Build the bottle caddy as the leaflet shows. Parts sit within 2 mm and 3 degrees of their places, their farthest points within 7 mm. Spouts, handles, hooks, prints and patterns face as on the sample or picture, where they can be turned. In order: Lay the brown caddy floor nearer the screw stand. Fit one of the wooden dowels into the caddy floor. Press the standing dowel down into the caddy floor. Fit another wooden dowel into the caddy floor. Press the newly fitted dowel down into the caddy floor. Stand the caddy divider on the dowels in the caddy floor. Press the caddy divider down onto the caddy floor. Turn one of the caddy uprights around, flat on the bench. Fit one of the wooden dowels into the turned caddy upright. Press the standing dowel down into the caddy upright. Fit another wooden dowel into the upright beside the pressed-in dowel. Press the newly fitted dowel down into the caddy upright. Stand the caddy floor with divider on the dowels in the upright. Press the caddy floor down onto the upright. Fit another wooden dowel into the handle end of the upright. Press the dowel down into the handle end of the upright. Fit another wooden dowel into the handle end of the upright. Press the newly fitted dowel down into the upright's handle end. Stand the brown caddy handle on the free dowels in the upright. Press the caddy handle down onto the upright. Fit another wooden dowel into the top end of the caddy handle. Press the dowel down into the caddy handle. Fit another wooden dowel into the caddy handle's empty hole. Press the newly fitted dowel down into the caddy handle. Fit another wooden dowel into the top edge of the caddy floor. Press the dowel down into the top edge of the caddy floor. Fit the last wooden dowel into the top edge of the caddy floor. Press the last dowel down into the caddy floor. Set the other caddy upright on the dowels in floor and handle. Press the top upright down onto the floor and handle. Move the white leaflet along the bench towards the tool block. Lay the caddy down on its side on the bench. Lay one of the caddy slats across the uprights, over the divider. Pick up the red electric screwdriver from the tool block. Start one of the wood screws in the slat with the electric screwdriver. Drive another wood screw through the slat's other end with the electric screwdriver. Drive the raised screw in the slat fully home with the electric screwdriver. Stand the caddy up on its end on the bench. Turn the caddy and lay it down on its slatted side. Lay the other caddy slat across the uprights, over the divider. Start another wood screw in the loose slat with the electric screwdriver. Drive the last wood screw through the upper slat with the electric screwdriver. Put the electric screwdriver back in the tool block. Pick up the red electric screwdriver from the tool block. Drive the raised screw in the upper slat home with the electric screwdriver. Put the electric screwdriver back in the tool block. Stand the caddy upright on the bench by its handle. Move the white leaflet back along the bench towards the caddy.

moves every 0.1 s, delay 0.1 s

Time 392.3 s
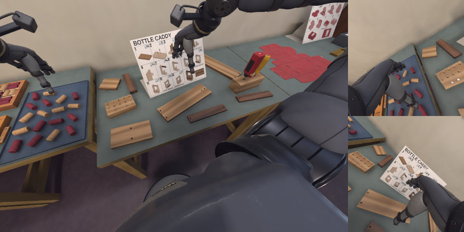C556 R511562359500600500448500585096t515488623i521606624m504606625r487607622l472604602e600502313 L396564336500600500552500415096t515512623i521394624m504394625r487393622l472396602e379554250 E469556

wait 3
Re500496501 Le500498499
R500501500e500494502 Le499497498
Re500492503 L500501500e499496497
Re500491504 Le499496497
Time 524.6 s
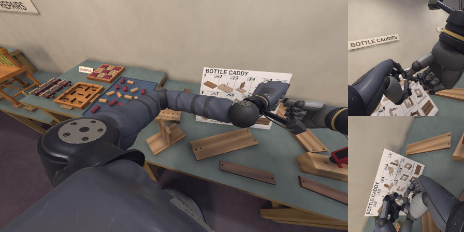C551 R596570328444529578571564528000t517536606i519554608m506544564r491541557l479541552e616593224 L596571331571564528459570442005t517468606i518440608m507455565r490458557l478458552e488583347 E540551

Li500498500m500501507r500502506l500501503
Rm500501499r500501499 Li500499500m500501507l500500503
Lr500500504l500500503
Lr500500502l501500502
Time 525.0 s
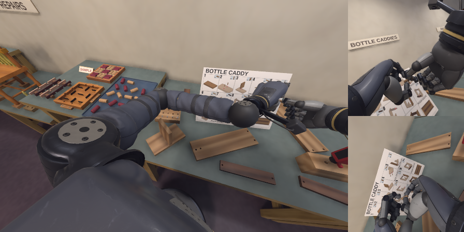C551 R596570328444529578571564528000t517536606i519554608m506545563r490542556l478542551e616593224 L596571331571564528459570442006t517468606i518438608m507457572r490460563l478460556e488583347 E540551

Lm500500502r500500502
L499499499r500500502l501500501
L495495498r500500502
L490490496l500500501
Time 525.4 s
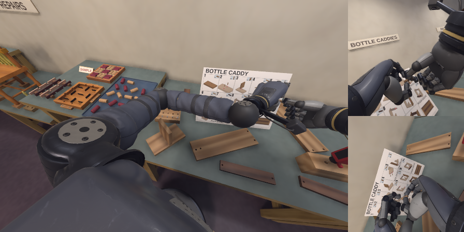C551 R596570328444529578571564528000t517536606i519554608m506545562r490542556l478542551e616593224 L595570331571564528459570442006t517468606i518437608m507457574r490459565l479460558e488583347 E540551

L487488495l500501501
L488489495
L493494497
Ll500500501
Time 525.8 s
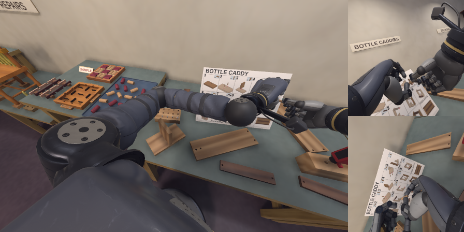C551 R596570328444529578571564528000t517536606i519554608m506545562r490542556l478542551e616593224 L591566329571564528459570442006t517468606i518437608m507457574r490459566l479461559e487582348 E540551

hold
hold
R500502500499500499500 L495499502500500502500
R501505500498498497500 L488498506499501503500
R503510499496496493500 L479498511499503506500e476488511
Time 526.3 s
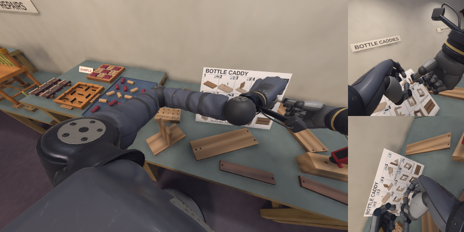C551 R596571328444531577572563528000t517536606i519554608m506545562r490542556l478542551e616593224 L588566330570566528458569442006t517468606i518437608m507457574r490459566l478461560e484581349 E540551

R503515499495495490500 L470498516499504509500e464483515
R504519499494494487500 L461497520498505511500e454480515
R504521499492493486500 L456496522497505512500e447477513
R505522499492492485500 L454496524497505513500
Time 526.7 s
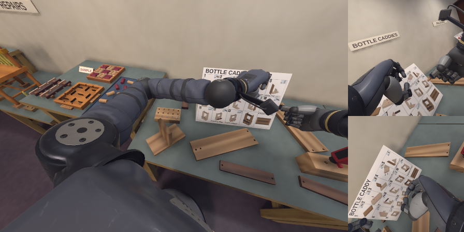C551 R598580328444547568580552529000t517536606i519554608m506545562r490542556l478542551e618591223 L573565338560577521444560443006t517468606i518437608m507457574r490459566l478461560e466573355 E540551

R505522499492492485500 L454496524498506513500
R505523499492492485500 L455497524498506513500
R504523500492492485500 L455497523497506513500
R504523500492493485500 L455497523497506513500
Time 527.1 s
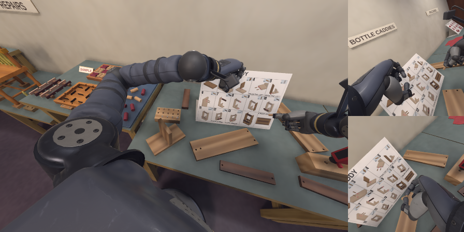C551 R600590327449567555586537534000t517536606i519554608m506545562r490542556l478542551e619589223 L553564348546587514429546447006t517468606i518437608m507457574r490459566l478461560e442563354 E540551

R504523499492493485500 L455497524497506513500
R504523499492492485500 L455497524497506513500
R505524499492492486500 L455497523497506514500
R504525499492492486500 L455497523498506514500
